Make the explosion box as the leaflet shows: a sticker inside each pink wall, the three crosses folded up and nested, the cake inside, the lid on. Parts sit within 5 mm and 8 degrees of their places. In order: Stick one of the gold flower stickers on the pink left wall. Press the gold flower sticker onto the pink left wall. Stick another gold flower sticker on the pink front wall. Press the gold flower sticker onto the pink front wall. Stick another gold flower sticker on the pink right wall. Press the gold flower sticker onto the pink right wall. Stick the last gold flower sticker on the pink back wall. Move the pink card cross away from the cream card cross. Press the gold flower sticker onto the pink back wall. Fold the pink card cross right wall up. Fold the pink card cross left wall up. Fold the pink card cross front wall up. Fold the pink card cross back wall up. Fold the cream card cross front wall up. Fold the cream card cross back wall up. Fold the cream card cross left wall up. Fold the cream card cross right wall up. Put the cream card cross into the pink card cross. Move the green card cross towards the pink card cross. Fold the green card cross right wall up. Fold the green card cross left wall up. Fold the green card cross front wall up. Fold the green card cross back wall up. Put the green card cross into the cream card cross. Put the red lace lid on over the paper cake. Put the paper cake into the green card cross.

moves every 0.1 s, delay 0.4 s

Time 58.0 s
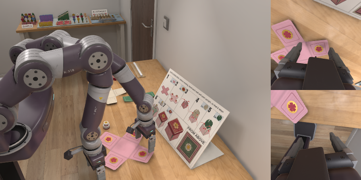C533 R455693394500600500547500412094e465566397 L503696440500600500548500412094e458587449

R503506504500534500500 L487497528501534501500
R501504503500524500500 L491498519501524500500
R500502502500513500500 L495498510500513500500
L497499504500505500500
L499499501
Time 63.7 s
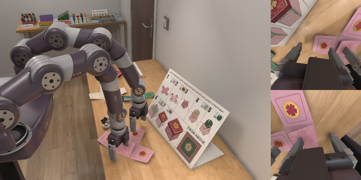C533 R475706433501600500451500413094e459581420 L497698472500600500451500413094e458583468

R490470483 L483499473500500500460
R485462473 L486499477500500500466
R482462469
R486463476 L499499498
R492466488
R501477503
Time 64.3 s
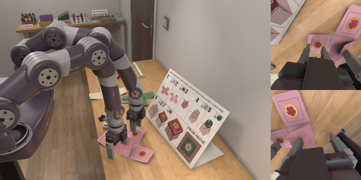C533 R472698428501600500451501413094e458574418 L493698465500600501451500413025e458581465

R506489512
R506497511
hold
R499499500
hold
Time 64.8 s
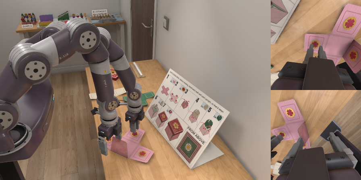C533 R469682422501600500451501413094e454557411 L492698463499600500451500413020e457581463

hold
hold
R499514500 L491512486500500499500
R498527499500500501500 L484523474
R497531497 L485525477
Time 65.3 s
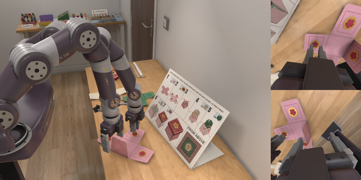C533 R470682424501600500451500413094e454557412 L493698463499600500451500413020e457580463

R497527495 L494518489
R494517491 L498510498
R491507487 L498504500
R491501485
R493501487501500500500 L499502502
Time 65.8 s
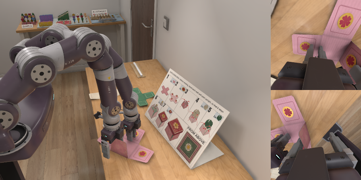C533 R470692423499600500451499413094e457565414 L488706456500600501451501413020e457585458

R498506497 L505492511
R503513507 L512483523
R506518513 L520481536
R505521511 L523487543
R502520505 L523496543
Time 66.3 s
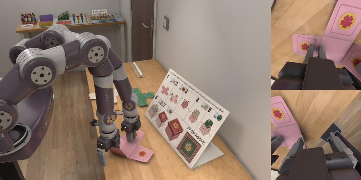C533 R466696417500600500451500413094e459568413 L488706456500600501451501413020e457587458

R500516500 L521502536
R499510499 L511512520
R499506499 L503518505
L498514498
L498505497
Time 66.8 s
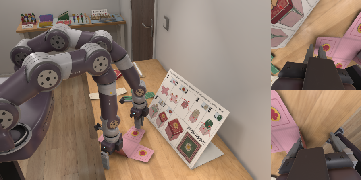C533 R468706422499600500451500413094e460578416 L499701476500600500451500413020e459586470

L498501496
L497500494
L496496494
L496491495
L495484493
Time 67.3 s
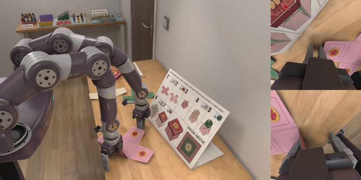C533 R468708421500600501451501413093e460581415 L501707478500600500451500413020e460593473

L493479490
L490475485
L488473480
L484475474499500501500
L482480472
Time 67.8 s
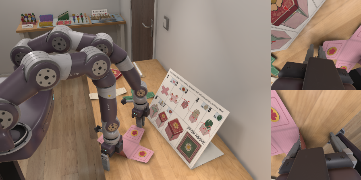C533 R468708421500600500451500413093e460581415 L500701476501600501451501413018e459587471

L487490481
L495495492
hold
hold
L499499500500500500540
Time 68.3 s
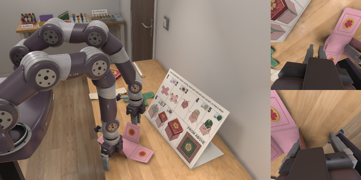C533 R468708421500600501451501413093e460581415 L494690466501600500450501413020e456575465

L499499500500500500540
L499500500500500500540
L500500499500500500534
hold
hold
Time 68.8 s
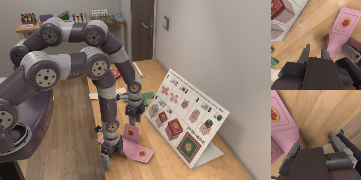C533 R469708421500600501451501413093e460581415 L493689465501600500450500413056e456574464

L498500498
L492504489
L487509479
L486515476
R498498499 L487519479
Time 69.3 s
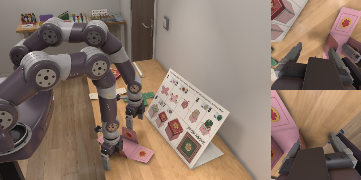C533 R469708421500600501451501413093e460581415 L493690465501600500450500413094e456574464

R498479499 L490520484
R498461499 L493518489
R499468499 L495518493
R498487499 L495519495
L497513497
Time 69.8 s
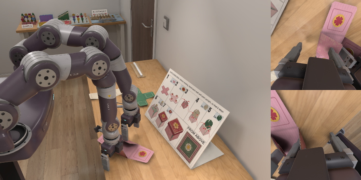C533 R468707421500600500451500413094e460581415 L488697455500600500451500413094e456577458

R500499500
Re504499504
hold
hold
hold
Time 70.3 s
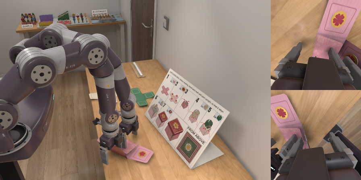C533 R468697421500600500451500413094e458570414 L486705452500600500450500413094e457584455

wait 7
R499491500 L504486508
R499483500 L509470517
R499478500 L515461527
R499477500 L518463533
R499477500 L517468531
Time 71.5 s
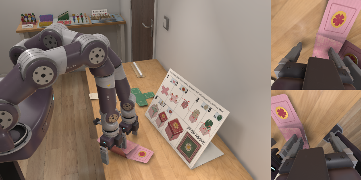C533 R468697421500600500451500413094e459570414 L486705452500600499450499413094e457585455

R500478500 L514473525
R503482498499496500500 L508475519501498500500
R507486496499489500500 L500477517501494500500
R515492494500477500500 L481485521500481500500
R523497494500467500500 L462494526500466500500
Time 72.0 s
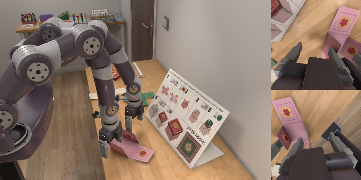C533 R468687421500600501451500413094e456560412 L493689465501600499450500413094e455573465

R528500495500462500500 L448499526500457500500
R530499497500460500500 L441499522500455501500
R529499500500460500500 L436499510500455501500
R529499504501459500500 L433499498500456501500
R527499509501459500500 L434499485500457501500
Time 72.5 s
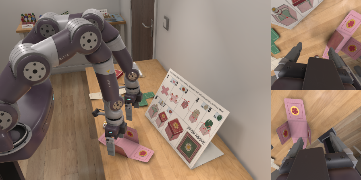C533 R475681420500600500479500402094e456556408 L488680476501600500475500403094e451564472

R526499513500460499500e505507501 L437499475500459501500e474493484
R523500516500461499500e508513507 L442500469500461501500e459499475
R520503516500464500500e507514507 L448504469500465501500e452505473
R514516512501475499500e504510505 L465519479500477501500e466521482
R508531506501487499500 L483535491500489501500
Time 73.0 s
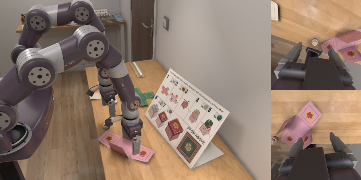C533 R490681421499600500549501413094e462561405 L456680479501600500552499414094e441555476

R504535503500495500500 L496539499
R502530501 L501533502
R499516500e502512502 L501519502500500500500e487521501
R497505499e499506500 Le481509499
Re499502500 L498499499
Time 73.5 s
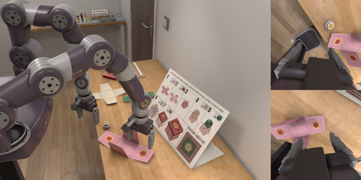C533 R499687428500600500586500450094e466571409 L435688468501600500586500450094e427562467

L499499499
hold
hold
hold
hold
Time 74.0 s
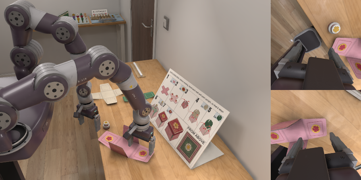C533 R499695428500600500587500450094e467578410 L435697468500600500587500451094e425571467

hold
hold
hold
hold
R499499499
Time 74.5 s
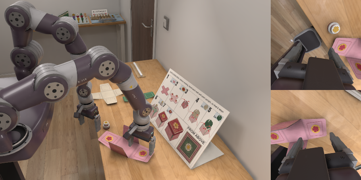C533 R500696428499600500587500450094e467578410 L436697468500600500587500450094e425571467

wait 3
R501515501 L500511497500501500500
R502529502500501499500e502516502 L500522496e503523498
R501532501e504530503 L501524496
R501524501 L502517497
R499515500 L501509498
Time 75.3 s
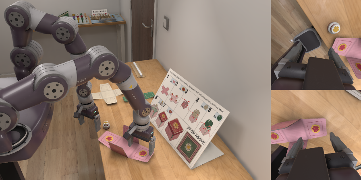C533 R499695428500600500587500450094e467578410 L436697468500600500587500450094e425571467

R500506500501500499500 L501502498
L502501497e506502499
R499502499 L504500496e508501498
L505496497e505496499
Re499502501 L504490498e502491499
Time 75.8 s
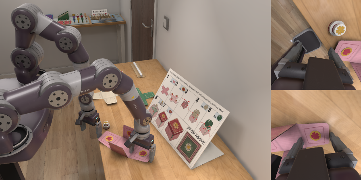C533 R500708429500600500586500449094e468590411 L437707467499600500586500450094e427580466

L506483497
L509479495
L514475492
L519472489
L525474485
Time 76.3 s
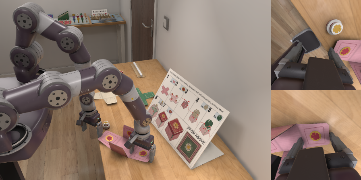C533 R500708429500600501586500450093e469590411 L438705466499600500586501450093e429579465

L530479482
L534487480
L535494479
L533503479
L529510481
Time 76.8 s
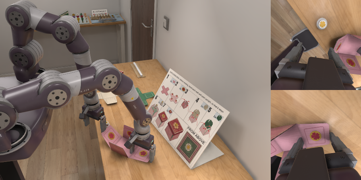C533 R500708429500600501586500450093e469591411 L445693462500600500586500450093e428568462

L525517484
R498500499 L520520487
R500489498 L514520491
R503477496 L509518493
R515473490 L505518495
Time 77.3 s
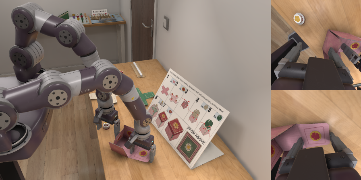C533 R500708429500600501586500449093e469590411 L462692452499600500586501450094e434571456

R524480485 L504518497
R519490488 L502513499
R508496495
R500499499
hold
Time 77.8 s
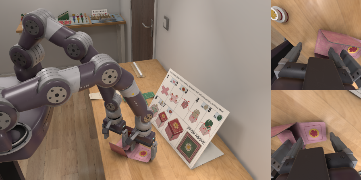C533 R503701427501600500586500449094e469584409 L470702447499600500586501450094e440582453

hold
hold
hold
hold
hold
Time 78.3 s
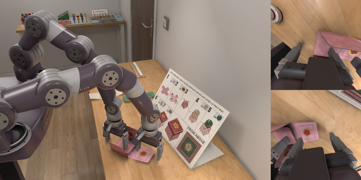C533 R508699424500600500586500449094e471584406 L471705447501600499586499450094e441585452

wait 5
R500499500
hold
R500500501
hold
hold
hold
L490486505
L481470510
L473461516
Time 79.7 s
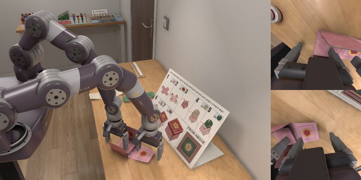C533 R508699424500600500586500449094e471585406 L471705447501600499586499450094e441585453

L469462518
L475463514500500501500
L487465507
L502476498
R500499499 L512489493
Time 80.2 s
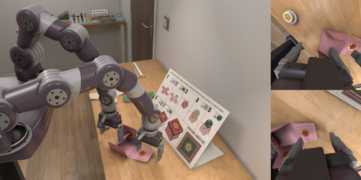C533 R508699424500600500586500449094e471585406 L463694451501600500586499450094e436575455

L510497493
hold
hold
hold
hold
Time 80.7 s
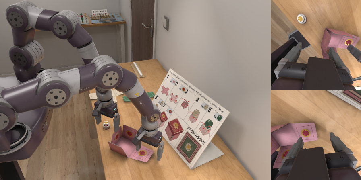C533 R508699424500600500586500449094e471585406 L462682452500600499586500450094e430562457

R483513509 L497513502
R469525518500500501500 L495526503
R474526515 L494531504
R489518507 L494526504
R498510501 L490516505
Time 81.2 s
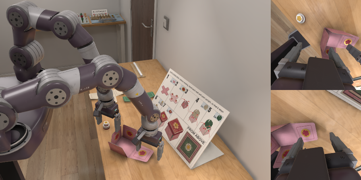C533 R508699424501600500586500449094e471584406 L462682452500600499586500450094e430563457

R499503499 L486507507
L484501509
R501501498 L487501508
R510491492 L497506501
R522481485 L506513495501500500500
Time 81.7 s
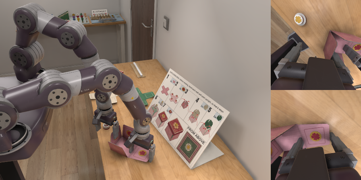C533 R500708429499600501586501450094e468591411 L458695454499600499586500450094e435572457

R535480478 L511519492
R542487474 L510522493
R542496474 L504520496
R536503478 L500515499
R520512488 L498510501
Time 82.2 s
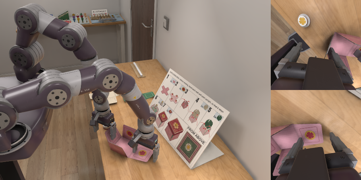C533 R506704426500600500586501450094e470589408 L457699455500600500586500449094e435574458

R505518497 L498506501
R498514501
R497506502
R496501502
R494500503
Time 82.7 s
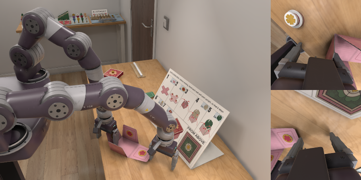C533 R523706416499600500586501450094e474602398 L459707454501600500586499449094e438583457

R494496503
R494491503
R492484504
R489479505
R484475508
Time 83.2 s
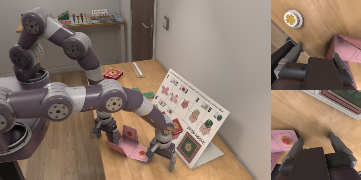C533 R521708417500600500586500449093e474602399 L459707454501600500586499449094e438583457

R479473511
R473475514
R468481517
R465489519
R464494521
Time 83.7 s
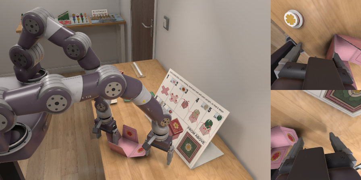C533 R517698419501600501586500450092e473590401 L459707454501600500586499450094e438583457

R465503520
R468511518
R474518515
R478521512 L498499500
R484520508500499500500 L498481500
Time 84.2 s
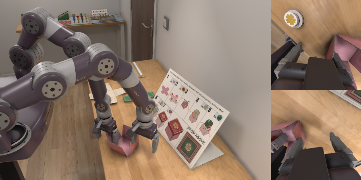C533 R499691429500600500586500449094e466575410 L459707454501600500586499450094e438583457

R489517506 L499462500e486469503
R491518504 L499467500
R493518503
R496513501
hold
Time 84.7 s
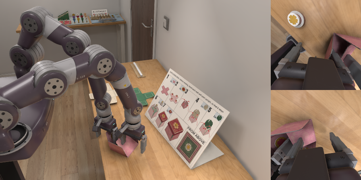C533 R490701435500600500587500450094e463580416 L459702454500600500586500449094e437581457

hold
R500501499
hold
hold
hold
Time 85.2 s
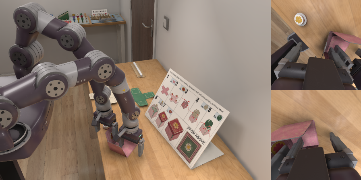C533 R488706436499600500587501450094e463585418 L459697454500600500586500450094e434574457

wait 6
R505491496 L500490499
R512480492 L500479499
R524468486 L500465499
R532461480 L499457499
R533456479 L500460499
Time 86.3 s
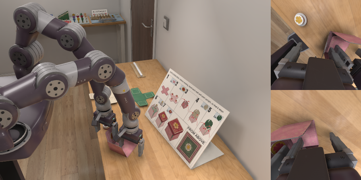C533 R488706436499600501587501450094e463585418 L458696454500600500586500450094e434574457

R529455481 L500472499
R520460487 L499486499
R511469492 L499495500
R504482497
R501493499 L499499500
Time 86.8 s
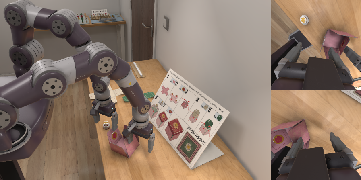C533 R500691429500600500587500450094e466574410 L459680454501600500586499450094e428560458

hold
hold
R500499491 L497500489500506500490
R502499480 L495500477500512500500
R505499466 L493502464500519500500
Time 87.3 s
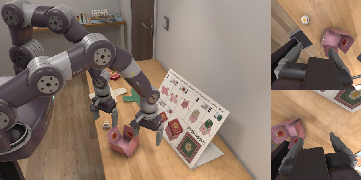C533 R507678425500600500587500450094e466566405 L459676454500600500586500450094e426558458

R507499457 L493507457500525500500
R505500460 L493524463499531500500
R503500472 L495539476499533500500
R502499487 L497541490499528500500
L498531497498519499500
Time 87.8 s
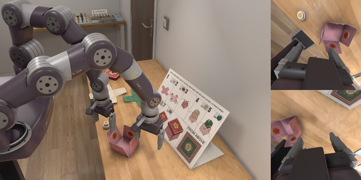C533 R508678418500600500587500450094e467565401 L458677446500600501578500437094e426558453

L498517500498510499500
R498499500
hold
hold
hold
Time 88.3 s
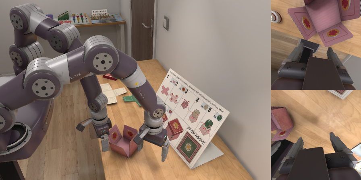C533 R510678405500600500587500450094e469564393 L456693434499600501539501408084e431571444

R499499501 B497505500
B491514499
B484525498
B478535498
B473544497
